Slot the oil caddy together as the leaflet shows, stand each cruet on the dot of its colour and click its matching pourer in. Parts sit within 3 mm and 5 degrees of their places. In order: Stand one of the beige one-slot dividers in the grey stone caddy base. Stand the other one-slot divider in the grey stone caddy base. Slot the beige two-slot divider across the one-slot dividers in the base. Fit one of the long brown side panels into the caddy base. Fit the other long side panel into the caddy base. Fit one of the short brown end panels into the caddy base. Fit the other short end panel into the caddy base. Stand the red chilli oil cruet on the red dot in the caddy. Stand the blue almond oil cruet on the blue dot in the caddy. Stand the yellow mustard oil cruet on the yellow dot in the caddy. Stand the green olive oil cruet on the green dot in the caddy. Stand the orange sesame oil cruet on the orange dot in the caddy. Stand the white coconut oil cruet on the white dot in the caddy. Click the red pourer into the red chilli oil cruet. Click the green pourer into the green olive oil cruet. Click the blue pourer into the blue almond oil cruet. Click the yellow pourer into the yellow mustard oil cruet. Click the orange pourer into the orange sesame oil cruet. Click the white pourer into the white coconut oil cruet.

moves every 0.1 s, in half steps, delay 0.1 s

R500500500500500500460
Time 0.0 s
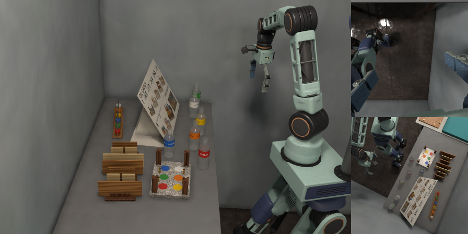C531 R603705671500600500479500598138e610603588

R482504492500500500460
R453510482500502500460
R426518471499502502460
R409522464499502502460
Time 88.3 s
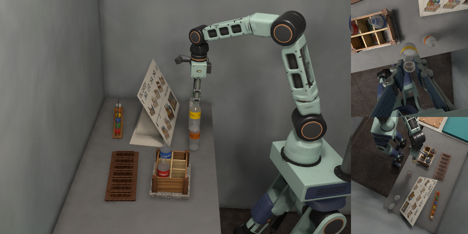C531 R528701619500600501501499600022e595604568

R469512400498494499500
R469512400498492499500
R469514398499492502500
R469516400499494502500
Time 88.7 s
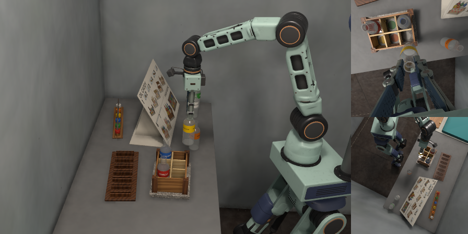C531 R521703596501600501495499600022e596603563

R468520402498494499500
R469526409498492499500
R476534429
R485536454499496502500
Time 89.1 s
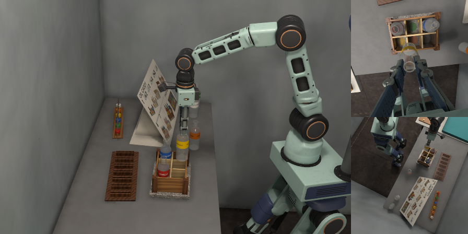C531 R514708575501600501490499599022e593604558

R492528479
R498516495
R500506500
hold
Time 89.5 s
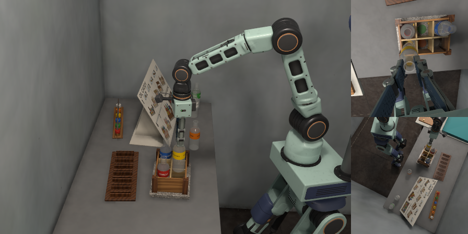C531 R511714568500600501488499599022e590606556

hold
R500520500
R500542500e481510490
R498558499
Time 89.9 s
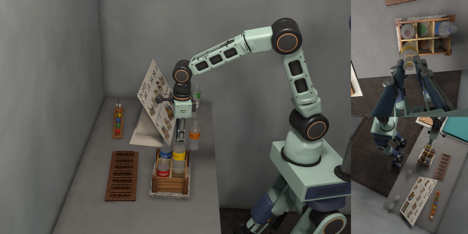C531 R511716568500600501488499599022e589606555

R501564498
R502568501
R500564500
R500548500
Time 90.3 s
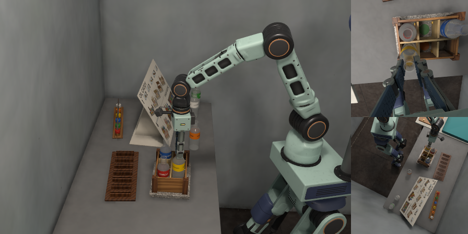C531 R511730568501600501488499599022e582610554

R500528500
R500512500
hold
hold
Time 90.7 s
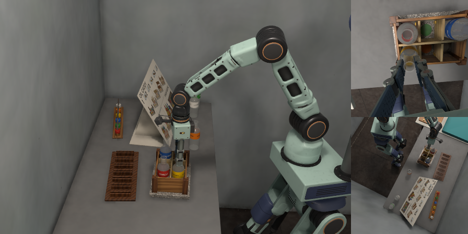C531 R511737568500600501488499599022e579612553

R500502500500500500527
hold
hold
hold
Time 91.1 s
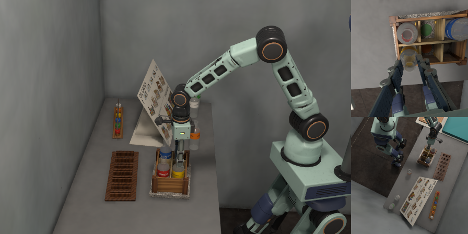C531 R511737568500600501488499599039e579612553

hold
R500500500
R500484500
R500454500
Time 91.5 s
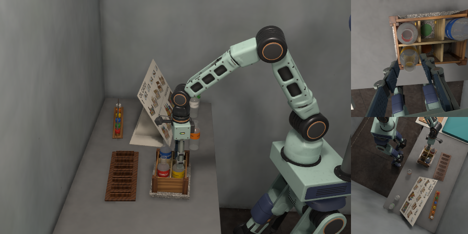C531 R511737568500600501488499599050e579612553

R500426500
R500408500
R500400500
R500400500
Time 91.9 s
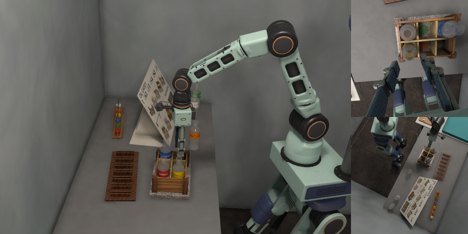C531 R511720568500600501488499599050e586608554

R500408500
R500424500
R500448500
R500478500
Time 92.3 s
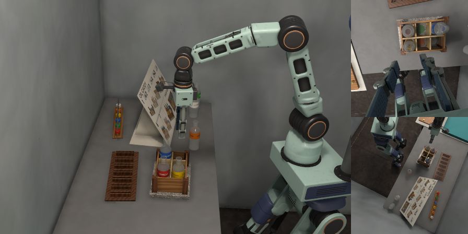C531 R511701568499600501488499599050e594604556

hold
hold
hold
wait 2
B501497499
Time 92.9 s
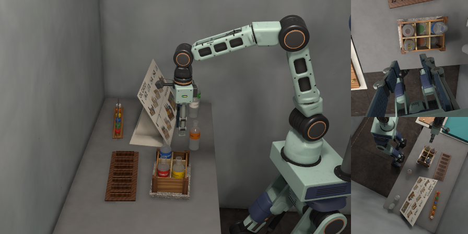C531 R511700568500600501488499599050e595604556

B501493497
B502490496
B502487495
B503484494
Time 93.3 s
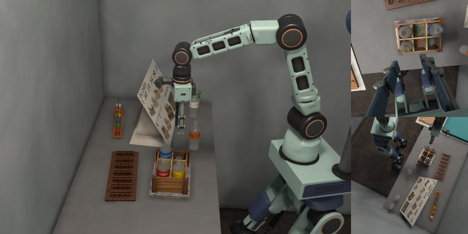C531 R510700572500600501489499599050e594604559

B503481492
B504478491
B504475490
B505473489
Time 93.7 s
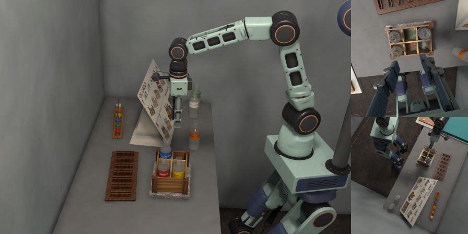C531 R507700584500600501492499600050e591604568

B505470488
B506468487
B506466486
B506465486
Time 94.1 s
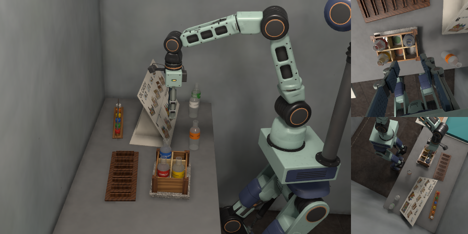C531 R503700601500600501495499600050e586604581

B506464485
B506463485
B507462485
B507461485
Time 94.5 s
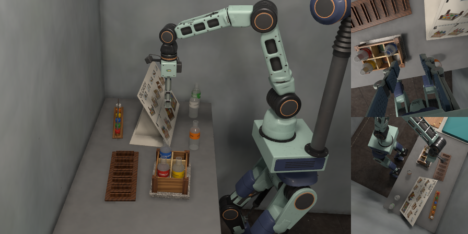C531 R499700622500600501500499600050e581604599

B507461484
B506462484
B506462484
B506462485
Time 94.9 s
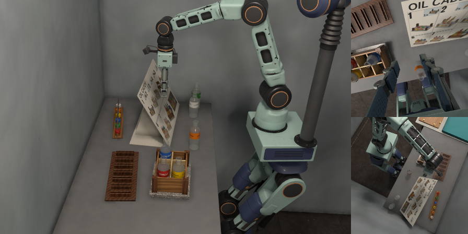C531 R496700645500600501505499600050e576604617

B506463485
B506465486
B506467487
B506468487
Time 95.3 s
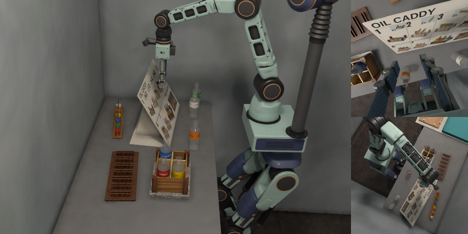C531 R494700666500600501509499600050e573604635

B505471488
R500500500 B505473489
B504475490
B504478491
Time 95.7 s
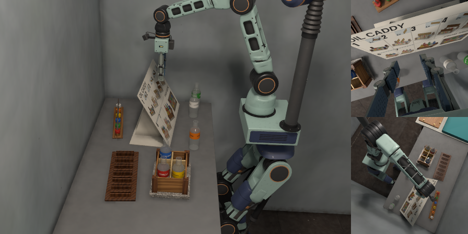C531 R492700683500600501513499599050e571604650

B503481492
B503483493
B503486495
B502490496
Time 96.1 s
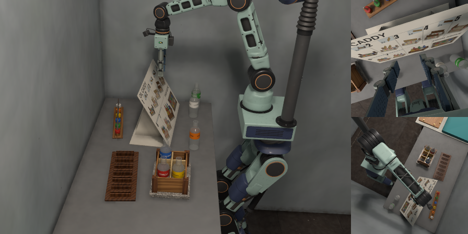C531 R492700695500600501515499599050e569604660

B501494497
B500497499
hold
hold
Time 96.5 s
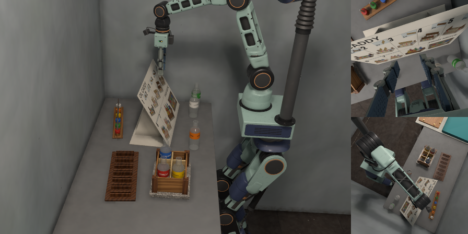C531 R492700698500600501516499599050e569604663

hold
hold
R503502503500502500500
R517512520501510503500
R536522539504518506500
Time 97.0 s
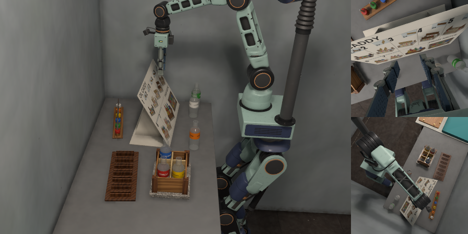C531 R492700698500600501516499599050e569604663

R553530555505524509500
R560536564506528511500
R562538568507532509500
R564538569507532509500
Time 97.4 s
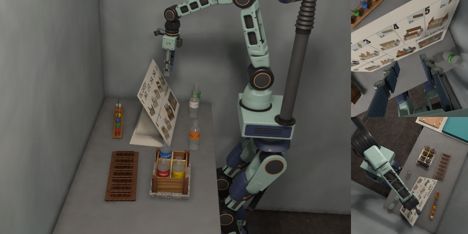C531 R503706709494600505533497594050e576601665

R562538568507530509500
R562538568507532509500
R562538568507532509500
R563538566507532509500
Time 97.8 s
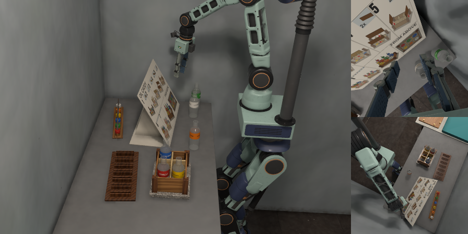C531 R517715724489599511555497583050e582600667

R567536563509532510500
R566534559509532510500
R564530544507530509500
R554526527506524507500
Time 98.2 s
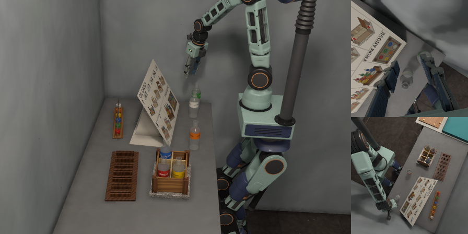C531 R531723738485597520574498567050e584600669

R535524515505516504500
R515524506
R504516502500502500500
hold
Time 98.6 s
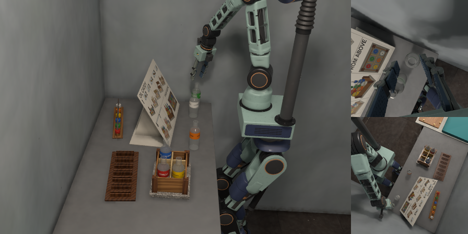C531 R539728742483596525582500557050e584600671

hold
R500500500
R500502500
R499514502495500496500
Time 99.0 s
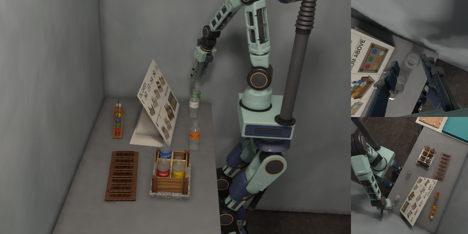C531 R540729742483596524582500557050e583600671

R501526503489500491500
R500538504488500493500
R501544503492500494500
R502540501
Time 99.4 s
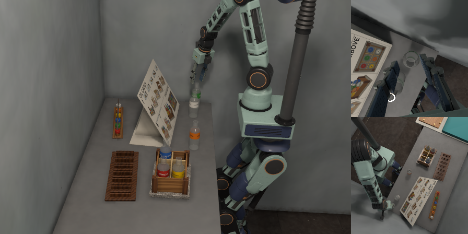C531 R540734742488598518582500557050e576603675

R498530499
R500516500
hold
hold
